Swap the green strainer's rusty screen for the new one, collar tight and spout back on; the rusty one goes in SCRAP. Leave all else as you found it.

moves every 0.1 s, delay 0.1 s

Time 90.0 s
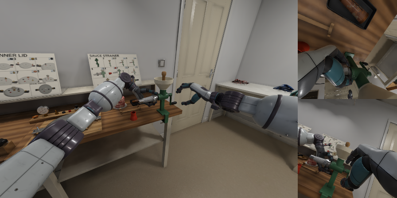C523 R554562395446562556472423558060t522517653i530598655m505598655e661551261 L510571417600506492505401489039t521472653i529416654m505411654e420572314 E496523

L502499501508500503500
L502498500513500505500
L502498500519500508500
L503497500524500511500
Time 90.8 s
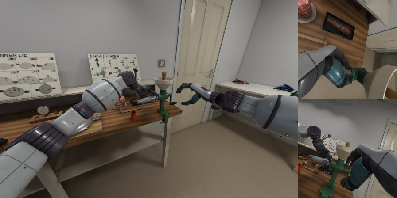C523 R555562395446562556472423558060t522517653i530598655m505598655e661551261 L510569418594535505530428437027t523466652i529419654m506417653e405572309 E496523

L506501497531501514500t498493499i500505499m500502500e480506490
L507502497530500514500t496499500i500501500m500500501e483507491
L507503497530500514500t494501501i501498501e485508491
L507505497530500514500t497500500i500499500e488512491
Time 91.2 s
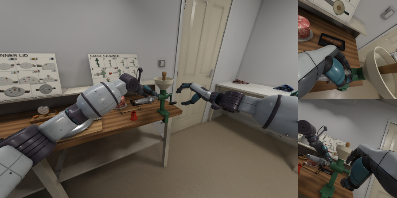C523 R555562395446562556472423558060t522517653i530598655m505598655e661551261 L510568417586546520540462416026t525466652i529421654m506418654e399572307 E496523

L507505497531500514500t497502500i500499500m500498500e491515491
L507506497531500514500t497504500i500498500e494520491
L507507498531500514500t497503501e497524491
L506506498530500513500t498499500i500501500e499528491
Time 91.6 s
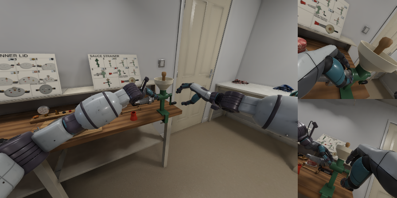C523 R555562395446562556472423558060t522517653i530598655m505598655e661552261 L511568416575550543542515410032t524469652i530418654m506416654e393579302 E496523

L506507498530499513500t498497500i500502500m500501500e502533490
L506508499531499514500t497497500e506537489
L505507500532499514500e509540488
L504508501531499513500e512544486
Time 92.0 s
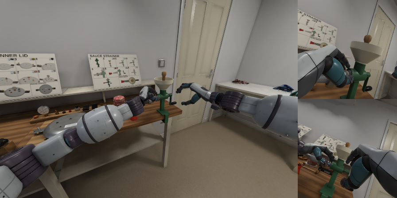C523 R554562395446562557472423558060t522517653i530598655m505598655e661552261 L511568415567543561535554423030t525468652i530420654m506416654e393588299 E496523

L504509503530499512500e516547485
L504510505528499511500e520546485
L503508505525499510500t496499501i500495501m500499501
L502507506518499507500t494498501
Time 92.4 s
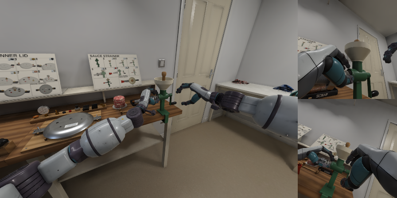C523 R555561395446562557472423558060t522517653i530598655m505598655e661552261 L512569413561526575521586453032t526470653i530420654m506416654e397606292 E496523

L502507508512499504500
L503505509507499502500t492498500i500499500
R500502503 L502505509t491497500
hold
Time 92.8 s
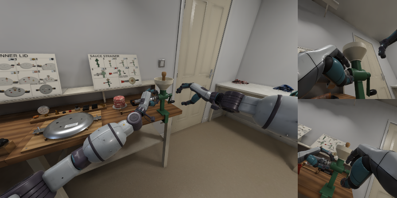C523 R555562395446562557472423558060t522517653i530598655m505598655e661551261 L512570413560522577516591462036t523472654i530416655m506415655e400611290 E496523

Lt493494499
hold
Lt494493499
hold
Lt495495499i500497500m500498500
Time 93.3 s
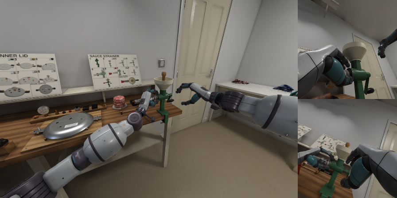C523 R554562395446562557472423558060t522517653i530598655m505598655e661551261 L512570413560522577516591462035t521471654i530416655m506415655e400611290 E496523

Lt495499499i500494500m500494500
Lt495504499i500491500m500491500
Lt495509499i500489500m500489500
Lt496513499i500489500m500489500
Lt499515499i500489500m500489500
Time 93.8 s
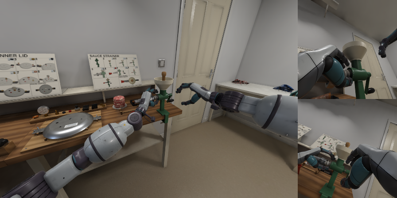C523 R554562395446562556472423558060t522517653i530598655m505598655e661551261 L512570414559521578517591462049t517476653i530407655m506407655e401612290 E496523

Lt502516499i500489500m500489500
Lt504512500i500489500m500489500
Lt505506501i500492500m500492500
hold
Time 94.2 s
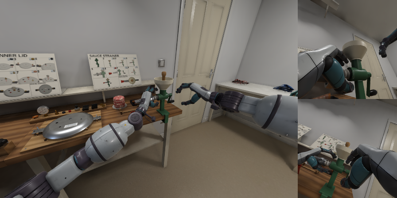C523 R554562395446562556472423558060t522517653i530598655m505598655e661551261 L512570415559520578517591463081t518494652i530393655m506393655e402612290 E496523

hold
hold
hold
L499500499497500498500
L498500499494500497500
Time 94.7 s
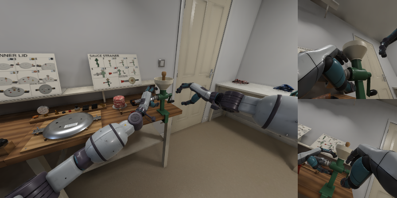C523 R554562395446562556472423558060t522517653i530598655m505598655e661551261 L512570415559520578517591463087t521496653i530389655m506389655e402612290 E496523

L496499498489500495500
L495498498484500493500e483475508
L493499498479500491500e480468509
L492499498476500489500e480464510
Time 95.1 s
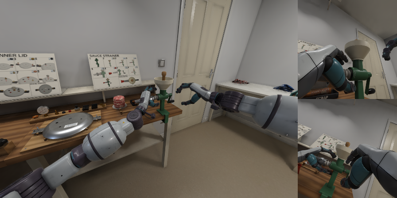C523 R554562395446562556472423558060t522517653i530598655m505598655e661551261 L511570414561527575524584450087t521496653i530389655m506389655e398607291 E496523

L490500498473500488500e480461509
L489500499470500488500e481460509
L488499499468501487500e484459509
L488500500467501487500e486461508
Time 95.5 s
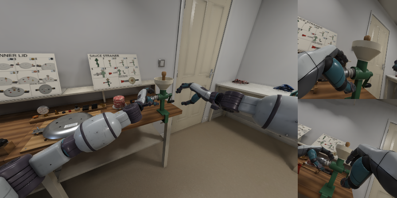C523 R554562395446562556472423558060t522517653i530598655m505598655e661551261 L507570413568542560538549422087t521496653i530389655m506389655e389589295 E496523

L488500501467500487500e489463507
L489501500467500486500e493467507
L489501500467500486500
L488502500467501486500
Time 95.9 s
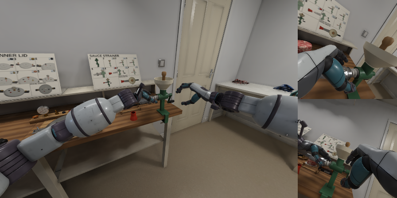C523 R554562395446562556472423558060t522517653i530598655m505598655e661551261 L503571412577549541543507410087t521496653i530389655m506389655e386579297 E496523

R500500500 L489502500467501486500
L491503501467501486500
L493503501467500486500e511490509
L494503501467500486500e513492510
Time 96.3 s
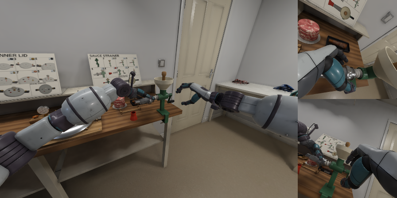C523 R554562395446562556472423558060t522517653i530598655m505598655e661551261 L499571411588544518538457418087t521496653i530389655m506389655e387574300 E496523

L494503500468501486500
L495504501469501487500
L497504501473501489500
L499503501479500491500
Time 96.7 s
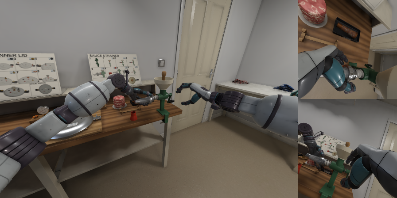C523 R554562395446562556472423558060t522517653i530598655m505598655e661551261 L497571410596528501524419447087t521496653i530389655m506389655e393572303 E496523

L500502501485500494500
L500502500491500496500
L500501500
hold
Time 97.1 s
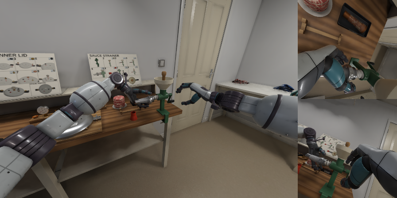C523 R554562395446562556472423558060t522517653i530598655m505598655e661551261 L497572410598517495514406469087t521496653i530389655m506389655e398573306 E496523

hold
hold
R493501498t500499500i500502500m500501500 L500500500499500501500t500498500i500501500m500503500
R484503496500501499500t500495500i500505500m500505500e497512505 L500500500498500501500t500496500i500504500m500504500
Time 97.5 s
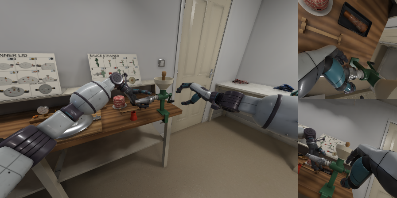C523 R554562395446562556472423558061t521517653i530598655m505599655e661552261 L497572411598517495515406469086t521496653i530389655m506389655e398573306 E496523

R471505492501503498500t500492500i500508500m500508500e493521510 L500500500497500501500t500496500
R460505489502505498500e489527516 L500501500497500502500t500499500i500499500m500501500
R448506485503505498500t500496500e484532522 L500500500496500503500t500493500i500503500m500503499
R441507484503505498500e478532529 L500500500495499504500t500501500i500499500m500500499
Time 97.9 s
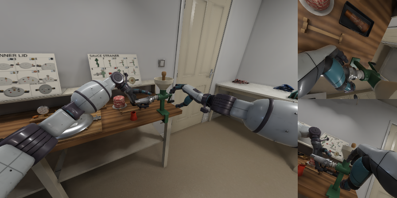C523 R541564391450563560473423558075t521510653i530605655m505606655e658558265 L497572410598519494517405472081t522492653i530391655m506392655e399571307 E496523

R437507484503505498500e473527534 L501499501494499504500t500495500i500504500m500502500
R436507483503504497500 L501501500494500504500t500502500i500501500m500499501
R436507483503504497500 L501500500495500503500i500501500
R436508484502504497500e458524541 L500500500496500503500m500499500
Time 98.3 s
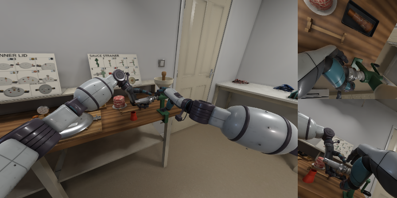C523 R516567385456562565473422557076t521510653i530606655m505606655e648570278 L497573410597524493522404481076t522490653i530394655m506393655e402568309 E496523

R436508485502504497500e454522541 L500501500497500502500
R437508486503504497500e450520540 L500500500498500502500
R443510487503504497500e450519535
R452509490502504498500e455517528
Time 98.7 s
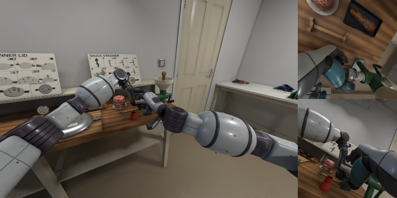C523 R487571379463562569474421556076t521510653i530606655m505606655e624581298 L497573410596526492525404484078t521491653i530393655m506393655e405565310 E496523

R466506493501503498500e466512519
R478504495501502499500e477507512
R489502497
hold
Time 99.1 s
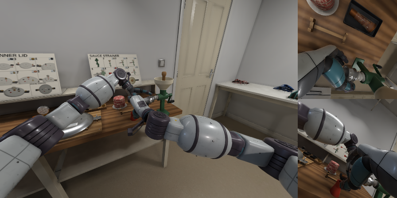C523 R477574377467562571474421556076t521510653i530606655m505606655e614585304 L497573410596526492525404484078t521491653i530393655m506393655e405565310 E496523

hold
hold
Lt500497500i500502500m500504500
Lt500496500i500504500m500505500
Lt500496500m500505500
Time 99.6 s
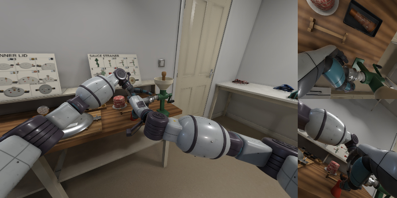C523 R477574377467562571474421556076t521510653i530606655m505606655e613585304 L497573410596526492525404484075t522490653i530394655m506394655e405565310 E496523

Lt500496500i500504500m500505500
Lt500496500i500504500m500505500
Li500504500m500505500
Lt500496500i500505500m500505500
